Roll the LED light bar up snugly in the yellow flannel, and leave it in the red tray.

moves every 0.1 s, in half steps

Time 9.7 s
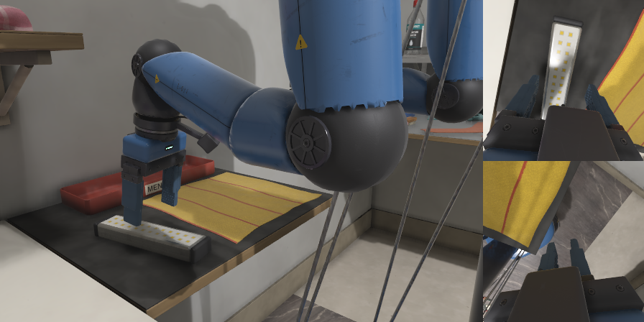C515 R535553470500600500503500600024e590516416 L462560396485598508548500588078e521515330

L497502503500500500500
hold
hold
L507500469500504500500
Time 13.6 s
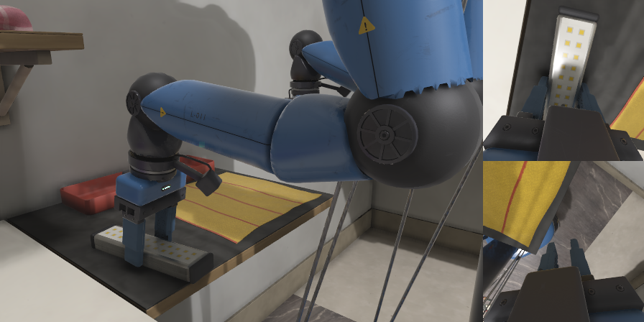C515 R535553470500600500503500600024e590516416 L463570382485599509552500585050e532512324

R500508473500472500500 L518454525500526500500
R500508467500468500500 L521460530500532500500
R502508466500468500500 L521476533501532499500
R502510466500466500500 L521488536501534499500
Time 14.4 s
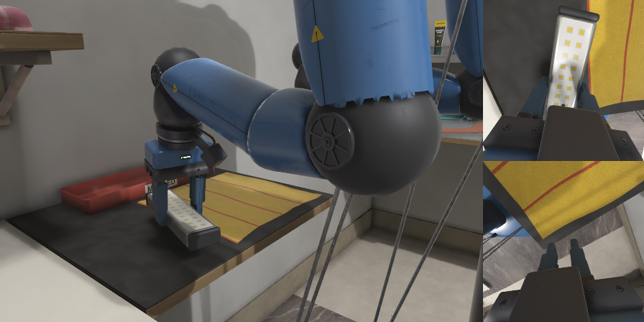C515 R535558455500600500452500588024e600514411 L473562398491599515588501547050e524513324

R502508466500468500500 L527498539501534499500
R502510466500468500500 L527498539501534499500
R500510467500466500500 L524500539500536500500
R500508470500470500500 L524500539500536500500
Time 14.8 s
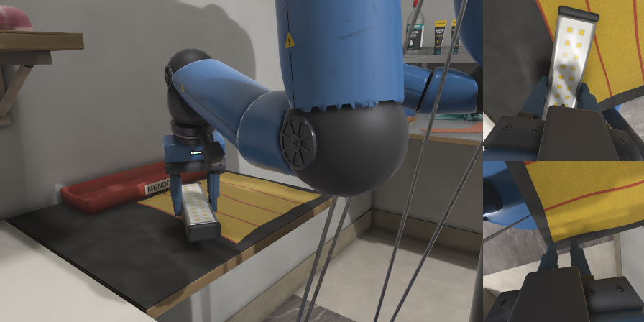C515 R536560447501600501431500572024e605513411 L479563407496599516598500521050e520514327

R499508475499474501500 L526498540501534499500
R499504486499484501500 L525498537501534499500
L525498537500534500500
R501500499 L525500537500534500500
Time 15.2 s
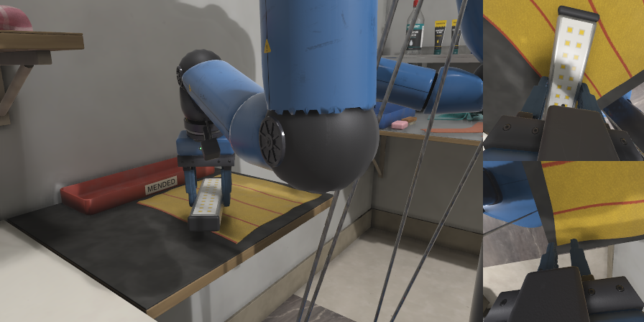C515 R535561445500600500424500565024e608512412 L485563415501599517600500495050e516515332

L526498540500536500500
L525498537500536500500
L525498537501534499500
L525500537501534499500
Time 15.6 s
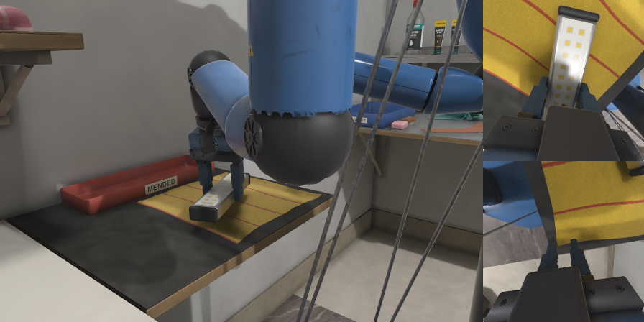C515 R535561445500600500424500565024e608512412 L490563423505599516596500471050e513516339

L525500537500534500500
L523500537500534500500
L523504535500534500500
L521510530500528500500
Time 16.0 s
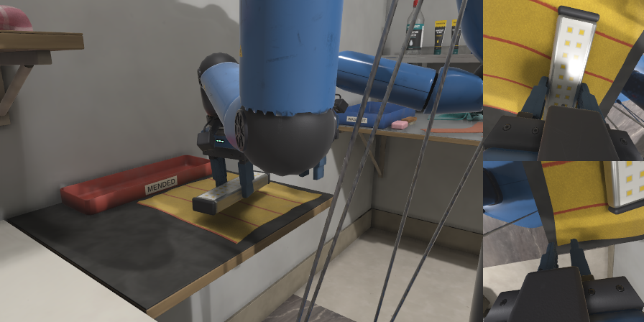C515 R535561445500600500424500566024e608512412 L496564432509599514583500444050e510516346

L518514525503522500500
L515522522503518500500
L512526517500514500500
L506516511
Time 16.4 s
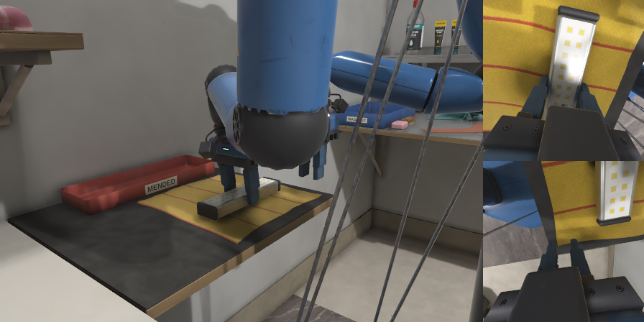C515 R535561445500600500424500566024e608512412 L499570436511599513575500434050e509516351

hold
L500498500
hold
L500500500500500500518
L500500500
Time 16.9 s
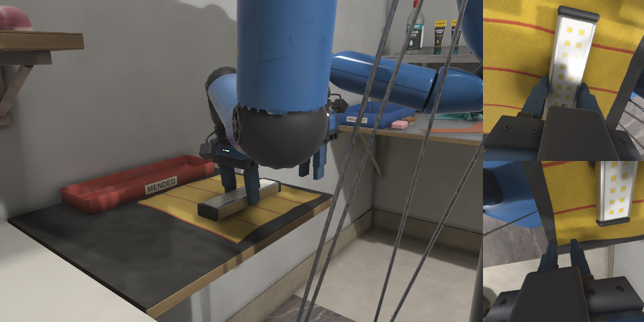C515 R535561445500600500424500566024e608512412 L499570437511599513575500434050e509516351

hold
hold
hold
hold
L500494500
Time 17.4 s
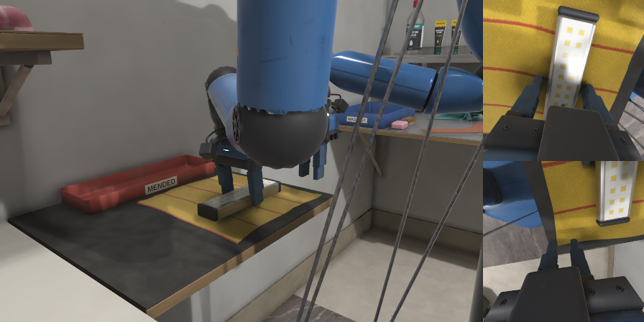C515 R535561445500600500424500566024e608512412 L499570437511599513575500434068e509516351

L500470500
L500446494
L497450465
L496470434500500500460
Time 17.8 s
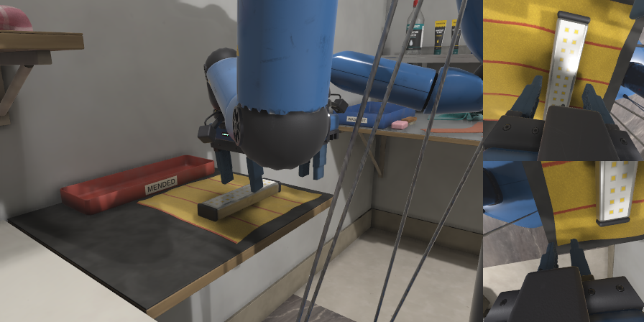C515 R535561445500600500424500566024e608512412 L499561434511599513576500434068e510516349

L495488414494500503460
L495498403489500509460
L495504400486500512500
L493506404486500512465
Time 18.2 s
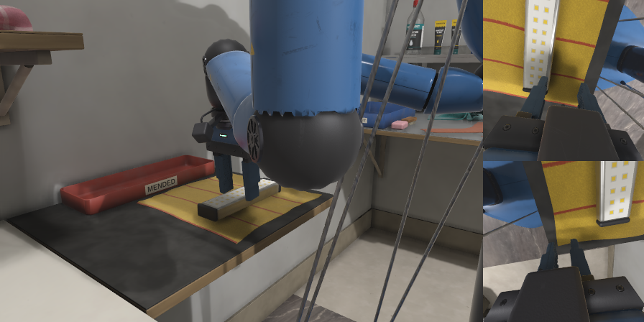C515 R535561445500600500424500566024e608512411 L497560413506600507576501435044e514516333

L494504418488500510500
L496502439490500507500
L497502468493500505500
L498502490
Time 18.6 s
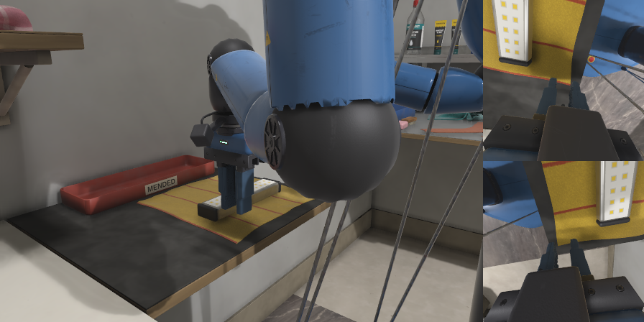C515 R536561445500600500424500566024e608512412 L496560400500600501576501435024e516514323

hold
hold
hold
hold
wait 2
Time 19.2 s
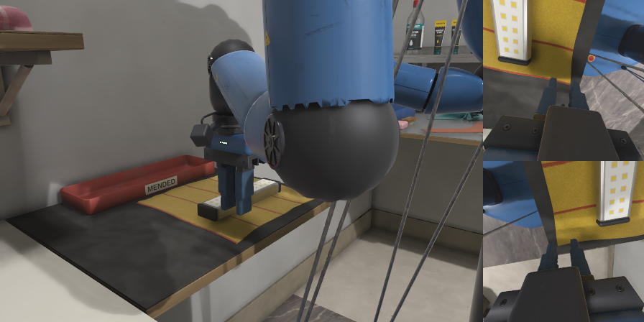C515 R535561445500600500424500566024e608512412 L496560399500600500576500435024e516514323

L500502500
hold
hold
hold
R497522500 L499522499
